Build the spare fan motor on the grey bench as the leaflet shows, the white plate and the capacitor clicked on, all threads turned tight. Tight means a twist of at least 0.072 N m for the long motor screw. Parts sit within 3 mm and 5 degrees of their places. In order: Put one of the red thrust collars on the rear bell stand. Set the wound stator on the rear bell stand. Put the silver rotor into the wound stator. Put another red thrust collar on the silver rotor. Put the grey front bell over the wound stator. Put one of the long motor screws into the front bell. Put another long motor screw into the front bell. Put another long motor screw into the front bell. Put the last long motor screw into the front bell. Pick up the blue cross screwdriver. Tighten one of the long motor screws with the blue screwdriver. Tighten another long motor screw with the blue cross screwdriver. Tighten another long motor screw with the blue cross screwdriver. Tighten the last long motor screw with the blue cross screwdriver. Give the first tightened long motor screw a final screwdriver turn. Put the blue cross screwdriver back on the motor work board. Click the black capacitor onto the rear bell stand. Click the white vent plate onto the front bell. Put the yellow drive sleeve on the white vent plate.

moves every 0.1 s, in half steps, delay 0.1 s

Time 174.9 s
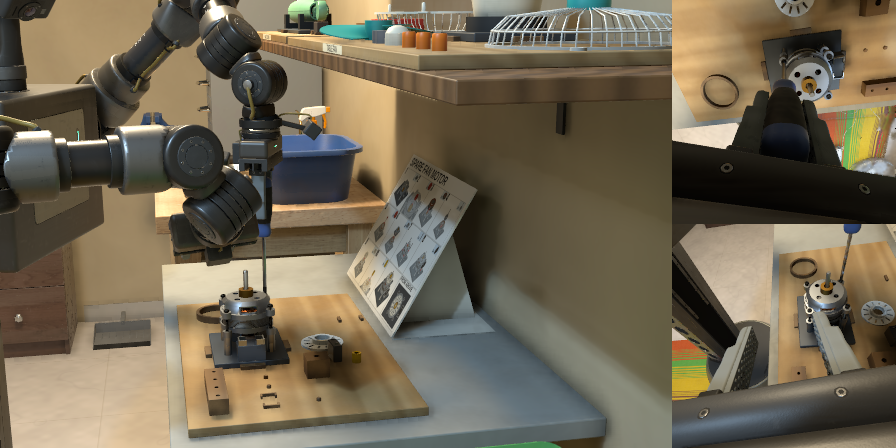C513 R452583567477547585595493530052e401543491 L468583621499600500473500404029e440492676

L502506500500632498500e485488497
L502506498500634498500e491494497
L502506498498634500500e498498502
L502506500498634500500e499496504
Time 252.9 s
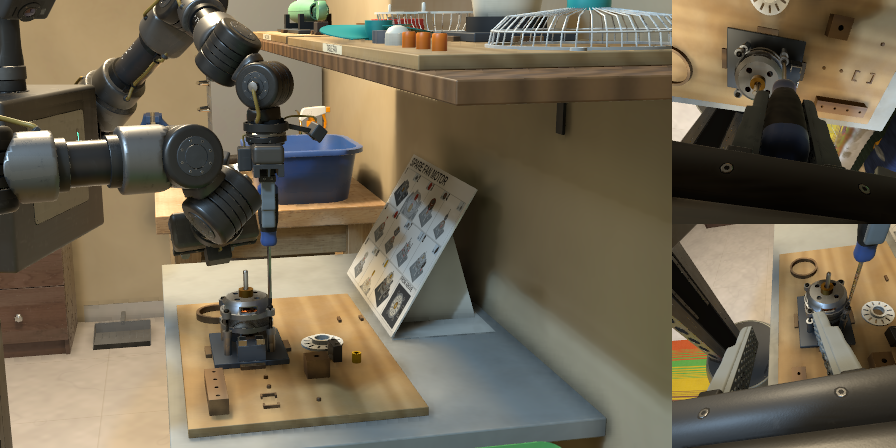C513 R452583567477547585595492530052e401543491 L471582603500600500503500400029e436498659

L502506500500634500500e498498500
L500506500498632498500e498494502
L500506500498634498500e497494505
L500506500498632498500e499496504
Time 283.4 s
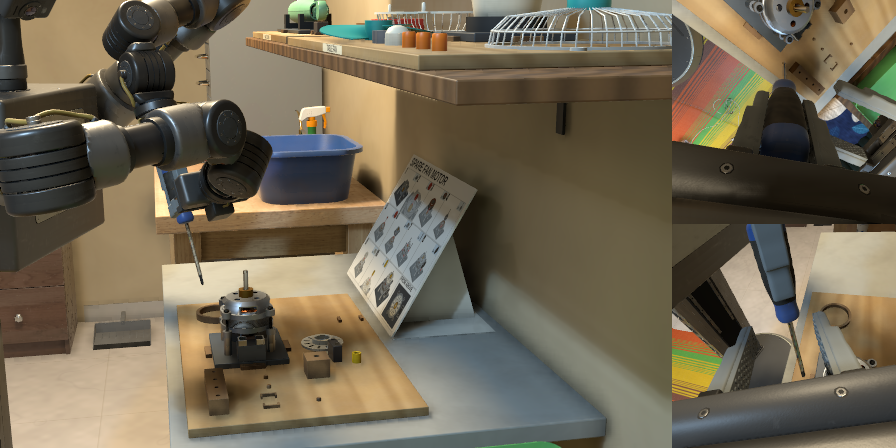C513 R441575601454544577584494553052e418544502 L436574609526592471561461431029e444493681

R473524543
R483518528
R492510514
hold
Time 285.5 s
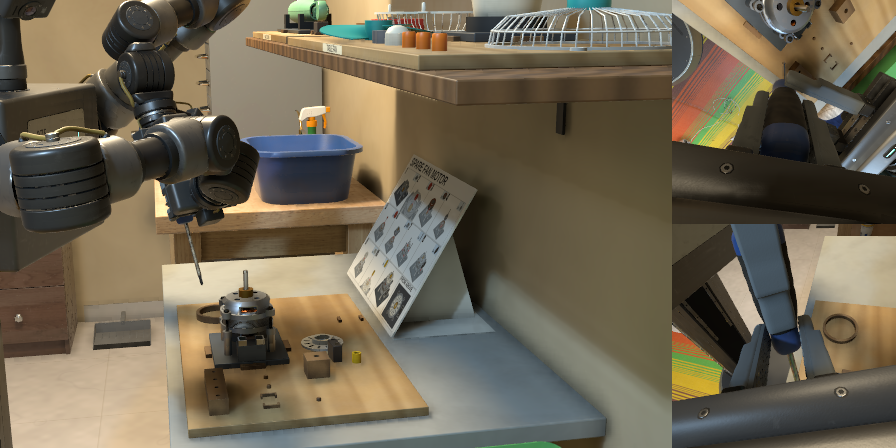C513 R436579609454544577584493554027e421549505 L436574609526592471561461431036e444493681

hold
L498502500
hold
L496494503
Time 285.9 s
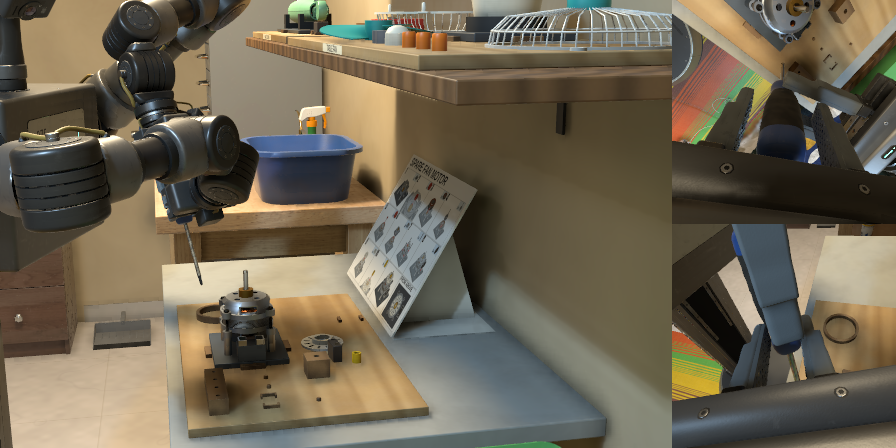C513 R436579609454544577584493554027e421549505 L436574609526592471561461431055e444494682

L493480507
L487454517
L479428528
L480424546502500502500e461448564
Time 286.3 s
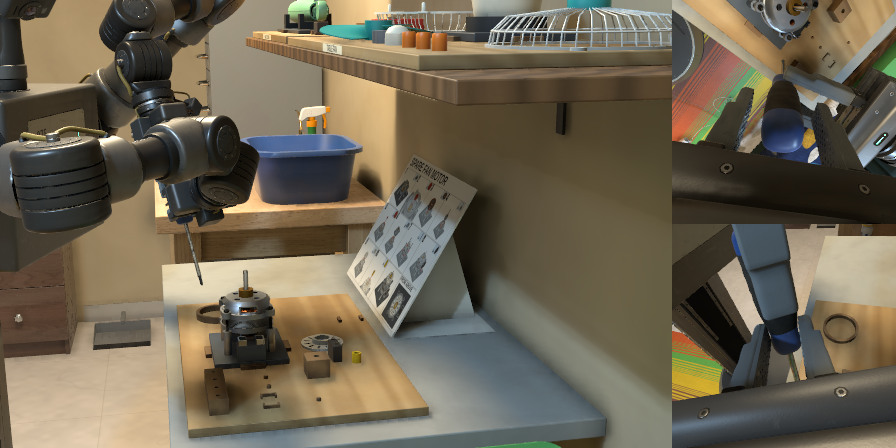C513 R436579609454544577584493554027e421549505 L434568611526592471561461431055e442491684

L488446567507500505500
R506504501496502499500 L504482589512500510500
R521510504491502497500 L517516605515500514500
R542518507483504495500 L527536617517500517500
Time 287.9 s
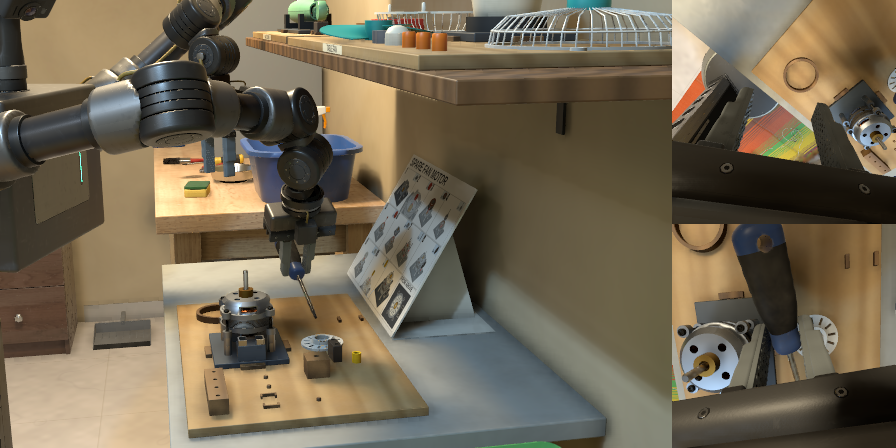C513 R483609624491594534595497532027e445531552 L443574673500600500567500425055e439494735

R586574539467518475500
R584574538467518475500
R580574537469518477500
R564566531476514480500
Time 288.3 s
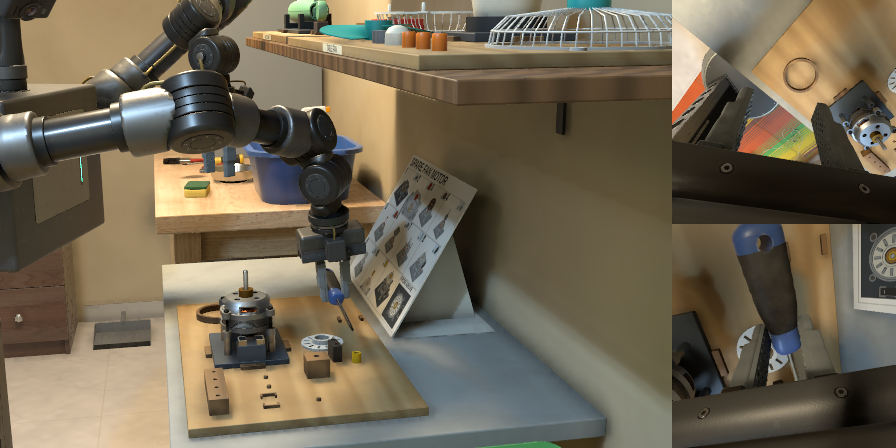C513 R500623632508599514597489522027e449537579 L444574673501600500567500425055e439494735

R542550521485508486500
R522530508492504491500
R508514501
hold
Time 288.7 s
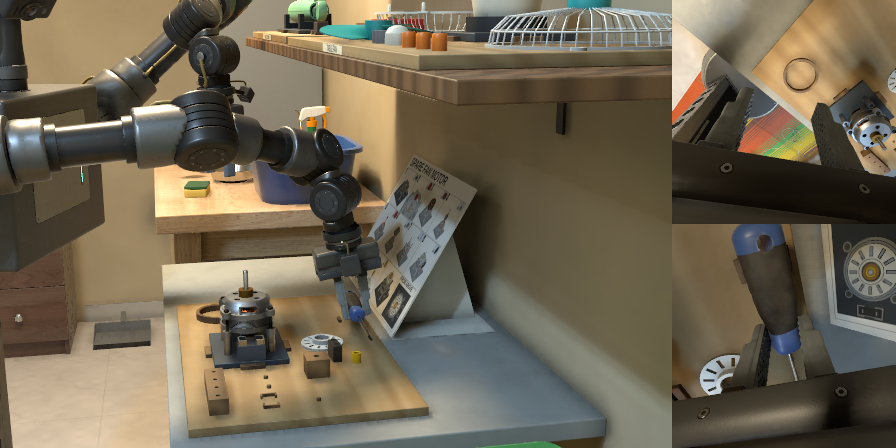C513 R507632635517599503597483518027e448546597 L444574673501600500567500425055e439494735

R500502500
hold
hold
R500508500
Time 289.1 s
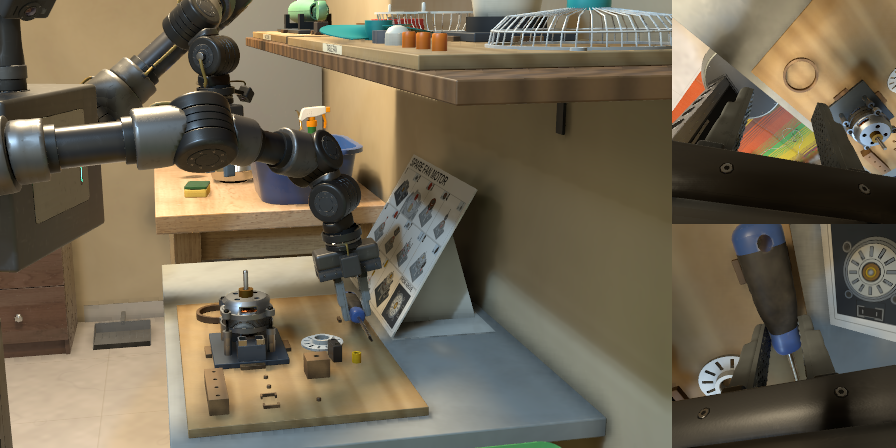C513 R507632635517599503597483518027e448546597 L444574673501600500567500425055e439494735

R500512498
R500514500
R500514500
R498514500
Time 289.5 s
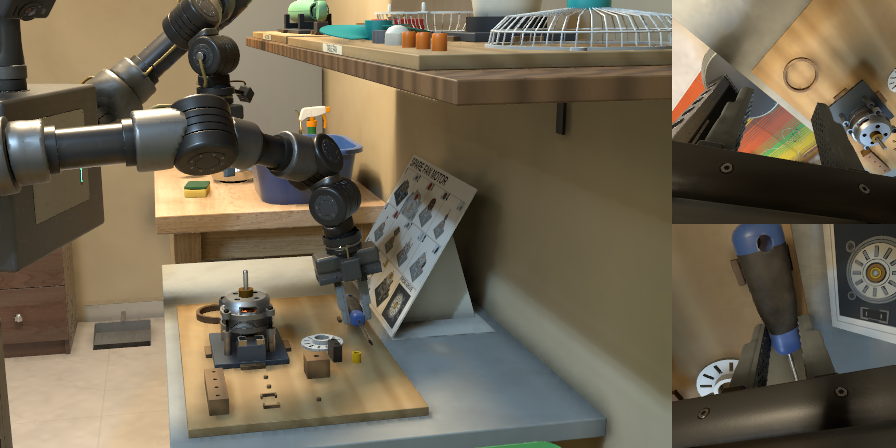C513 R507634635517598503597483518027e448547597 L444574673501600500567500425055e439494735

R498514500
R500514498
R500514500
R500512500
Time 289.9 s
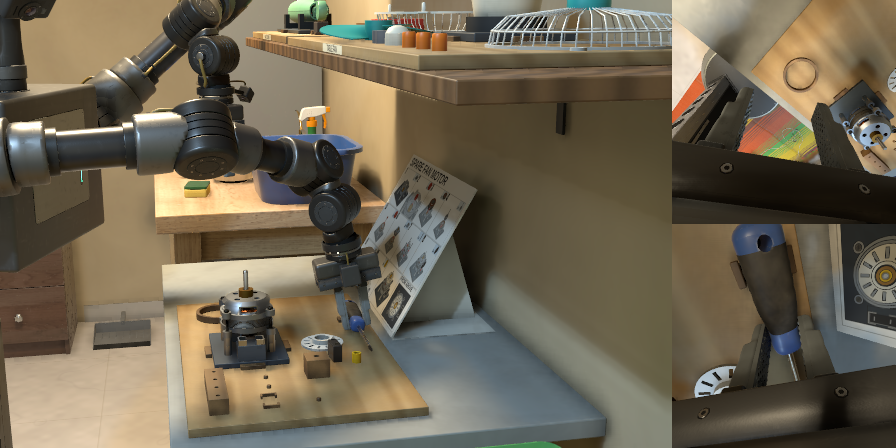C513 R507636635517599503597483518027e448549598 L443574673501600500567500425055e439494735

R500502500
hold
hold
hold
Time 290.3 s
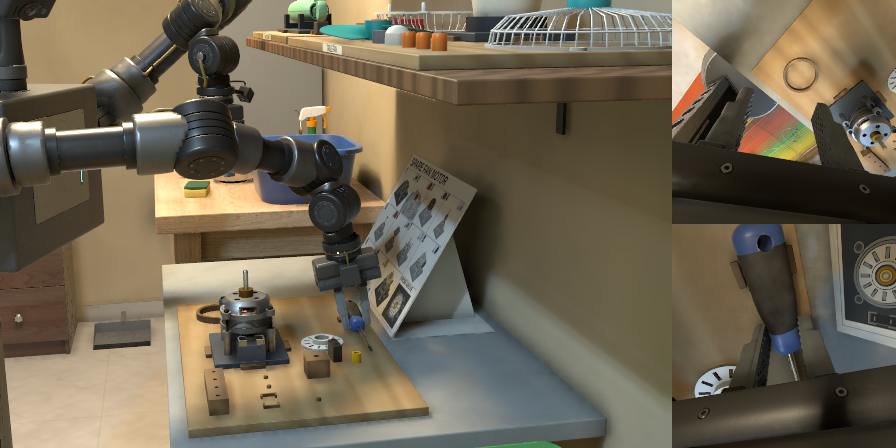C513 R507636635517599503597483518027e448549598 L444574673501600500567500425055e439494735

hold
hold
R500502500500500500511
hold
hold
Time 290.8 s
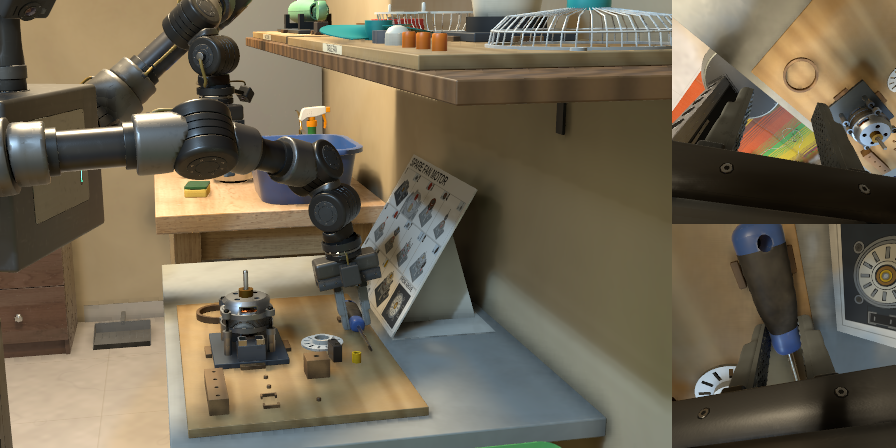C513 R507636635517599503597483518027e448549598 L443574673501600500567500425055e439494735

hold
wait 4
R500486500
R500470498500502500500
R499452494502506500500
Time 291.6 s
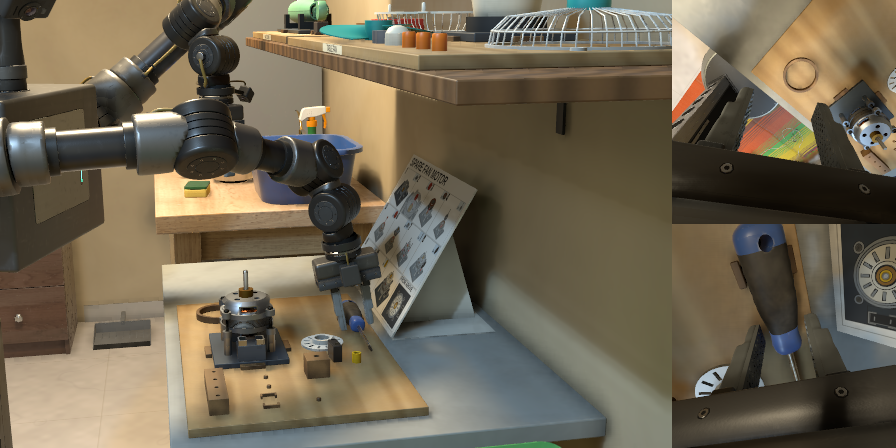C513 R507635635517599503597483518038e448548597 L444574673501600500567500425055e439494735

R496448489502512502518
R495458481503522504500
R491478473503532506500
R490494469505538507500
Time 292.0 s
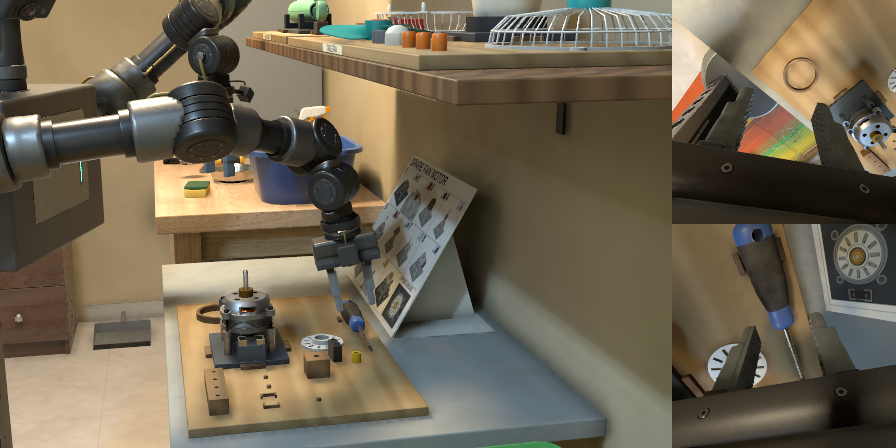C513 R507626633517599503598483510053e448542594 L443574673501600500567500425055e439494735

R490500467505538507500
R490502465505540507500
R488502466505540505500
R490502465503542506500
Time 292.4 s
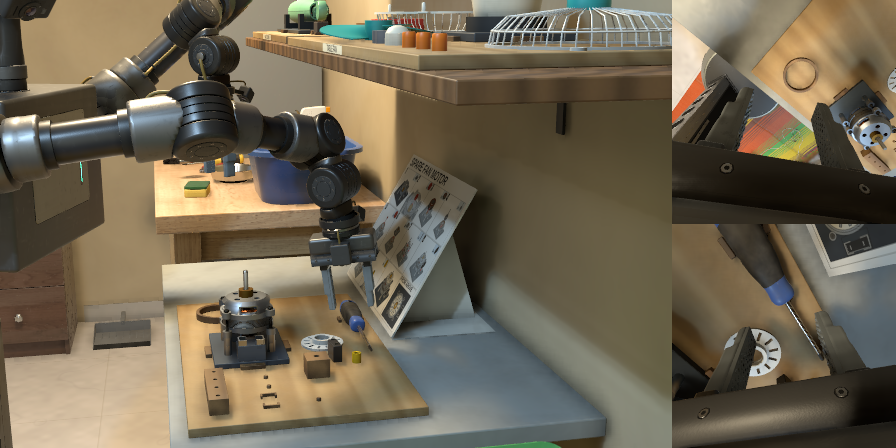C513 R505625627513599503598488483056e449541588 L444574673501600500567500425055e439494735

R490502465503540506500
R490500467503540506500
R490500465503540506500
R488502466503540506500e501488471
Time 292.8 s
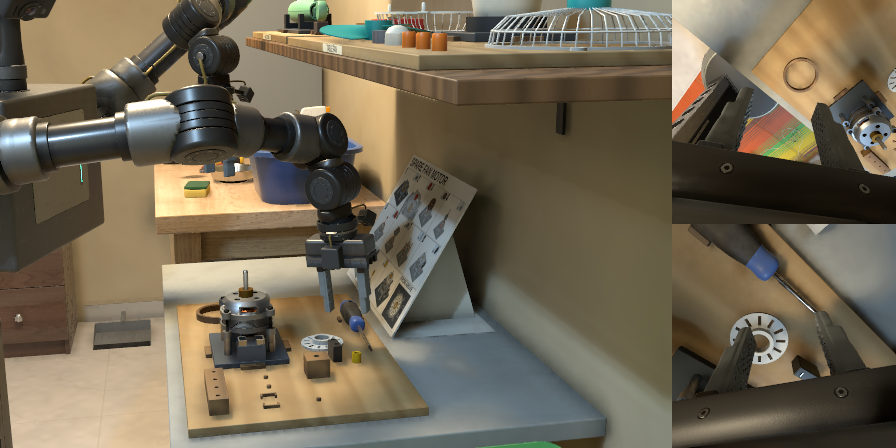C513 R503625620510599502590492456056e450542581 L444574673501600500567500425055e439494735

R488502466503540506500e499482472
R488502466501540506500e497480474
R490500467501540506500e498486476
R490500465501542506500e497486474
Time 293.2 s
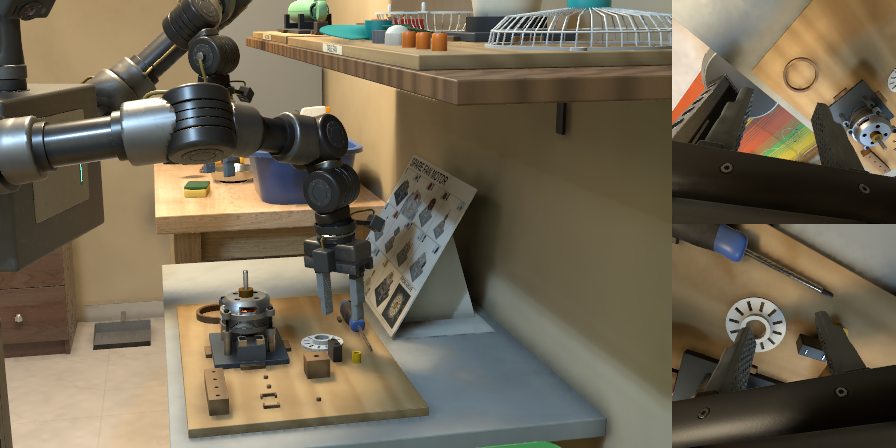C513 R500625614507600502575496434056e450540575 L443574673501600500567500425055e440494735

R490502465501542506500e498486476
R488502466501540506500e497488474
R490500467501540504500e497490474
R490502467501538504500e498490476
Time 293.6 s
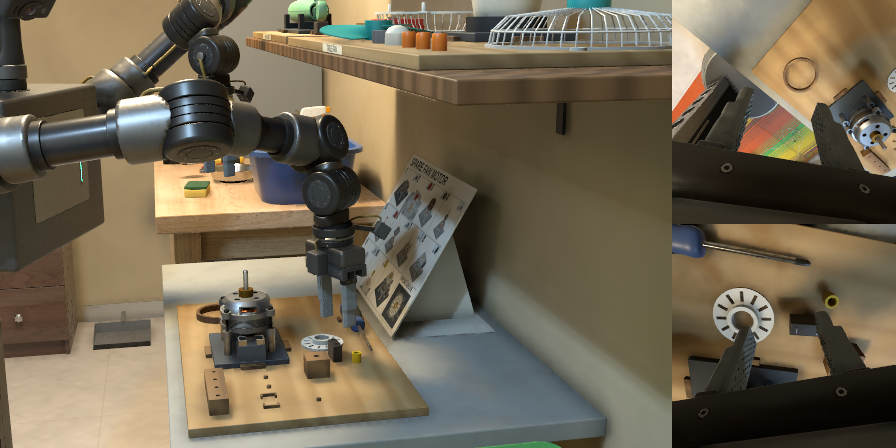C513 R499624607503600501553499415056e450539570 L444574673501600500567500425055e439494735

R490500469499536504500e497486482
R492500477499528504500e495486485
R495502485500518502500e498492490
R499502492500510502500e497490494
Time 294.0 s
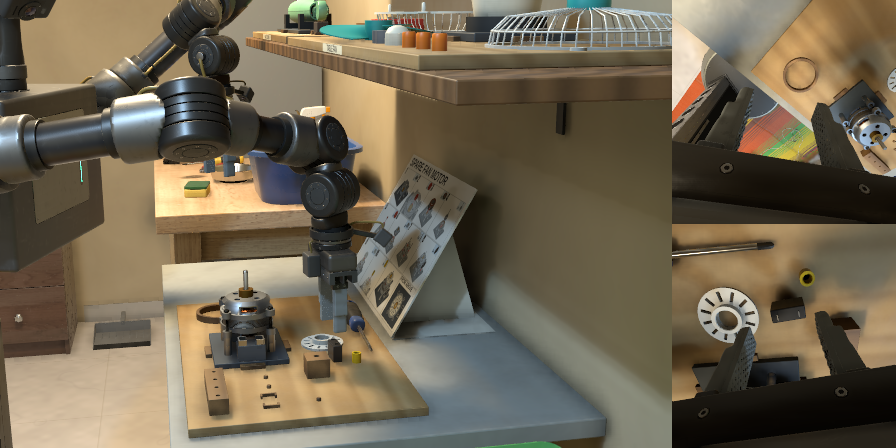C513 R497624601501600500531500405056e449538566 L443574673501600500567500425055e439494735

Re498492498
R498502500
hold
hold
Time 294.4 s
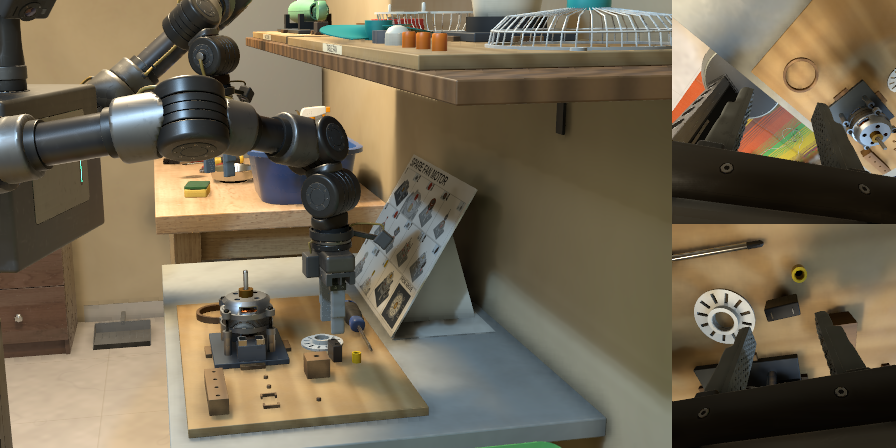C513 R496624600500600500527500404056e449538565 L443574673501600500567500425055e439494735

R500512500
R500524500
R500540502500498500500
R502550502
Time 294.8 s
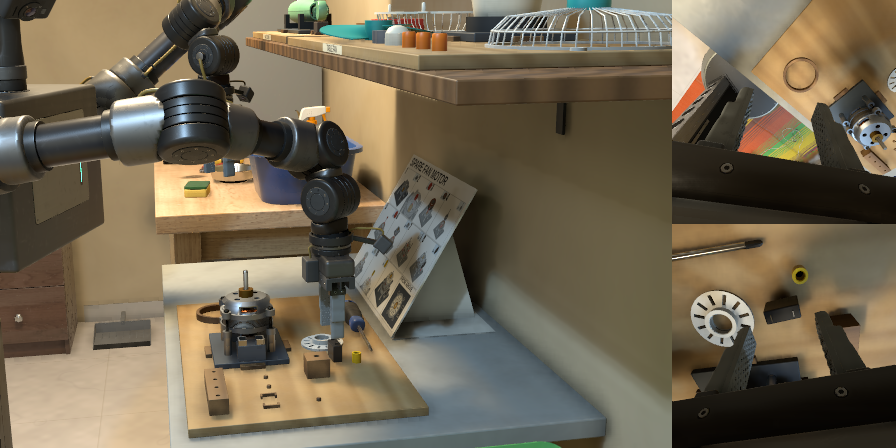C513 R496627600500600500527500404056e449539565 L443574673501600500567500425055e439494735

R500548500
R500534500
R500518500
hold
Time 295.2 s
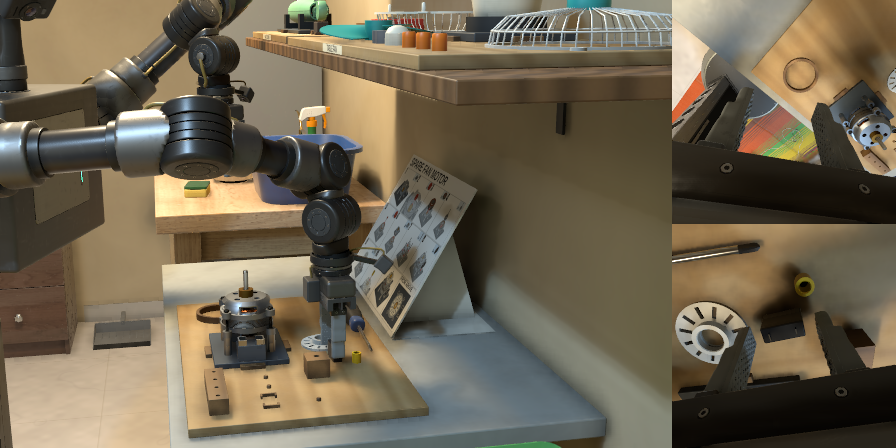C513 R497635600500600500528500404056e450544566 L444574673501600500567500425055e439494735

hold
R500502500500500500466
hold
hold
hold
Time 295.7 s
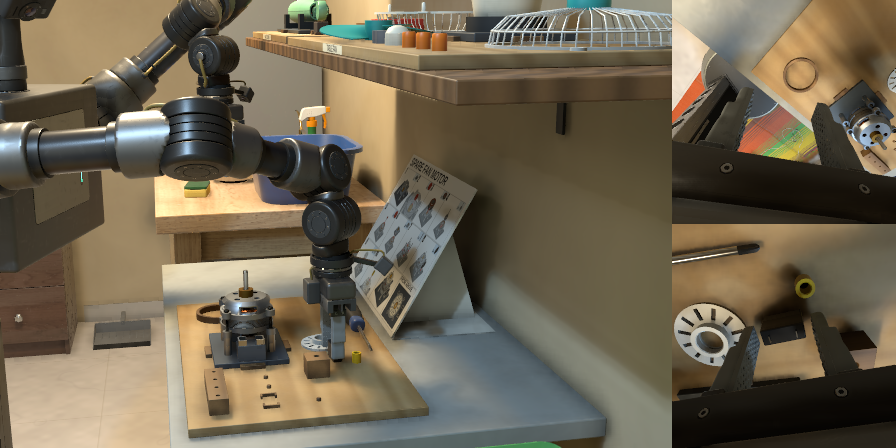C513 R497635600500600500528500404041e450545566 L444574673501600500567500425055e439494735

hold
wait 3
R500486500
R500470500500498498500
R495450497500494498500
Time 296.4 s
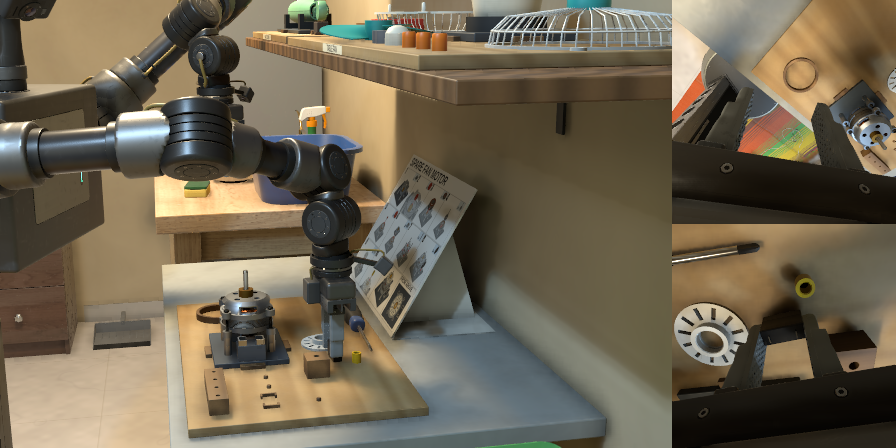C513 R497634600500600500528500404035e450545566 L444574673501600500567500425055e439494735

R491446494500488500500
R483456487500478502500
R476478482500468502500
R472492479500462500500
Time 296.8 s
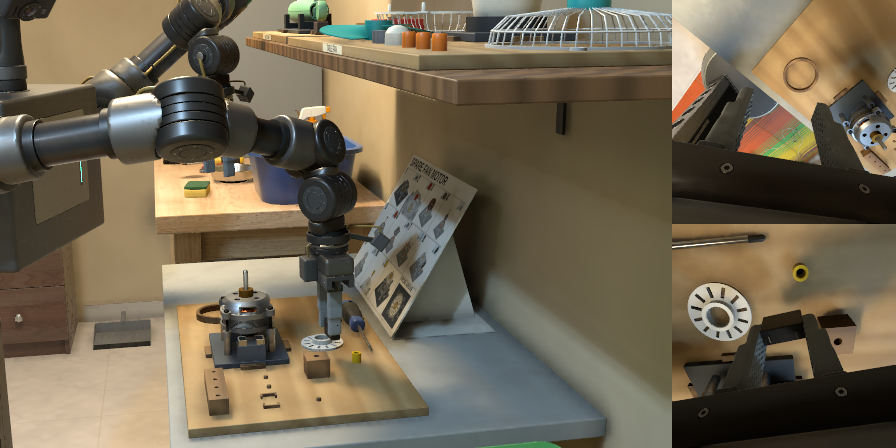C513 R495624599500600500535500407035e449537563 L443574673501600500567500425055e439494735

R471498477500460500500
R471500477500458500500
R472500479500458500500
R472500479500460500500
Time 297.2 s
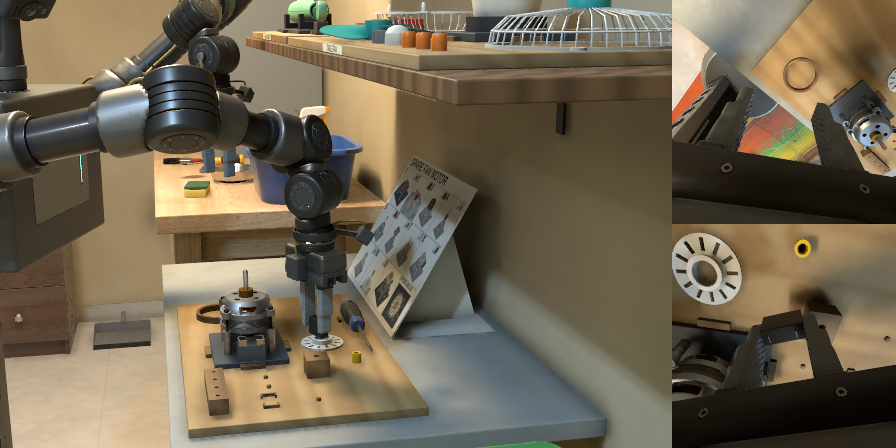C513 R490623595500600500559500419035e447533556 L444574673501600500567500425055e439494735

R471500477500460500500
R470500481500460502500
R471500483500460502500
R470498491500460500500
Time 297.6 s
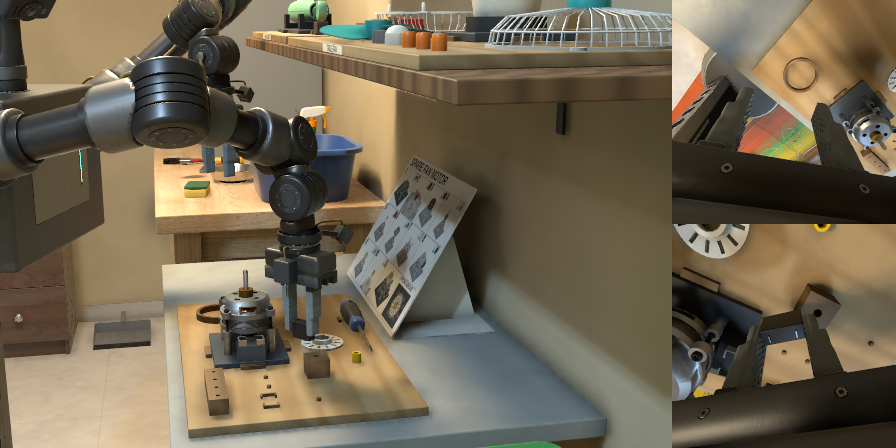C513 R484623590501600500579500439035e445530549 L443574673501600500567500425055e439494735

R467500500500458500500
R467500506498458500500
R465500510498458500500
R465498510500460500500
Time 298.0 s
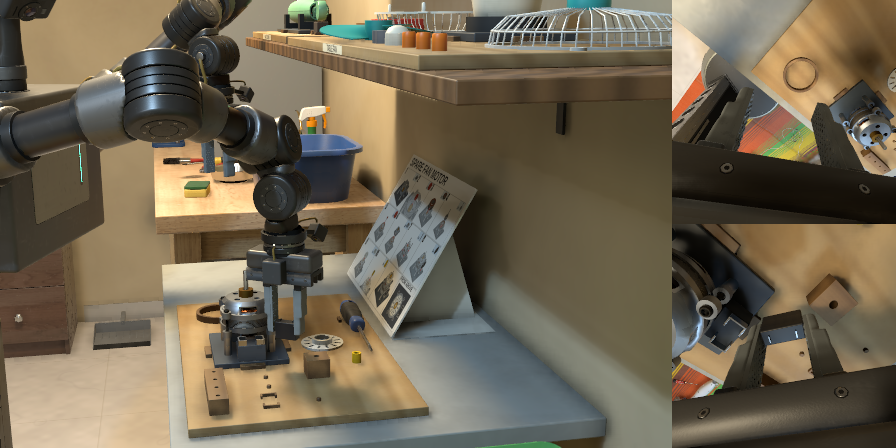C513 R478622590500600500593500464035e443528546 L443574673501600500567500425055e439494735

R465500510500460502500
R465500510500460502500
R465500510500460502500e492476501
R467500510500462500500
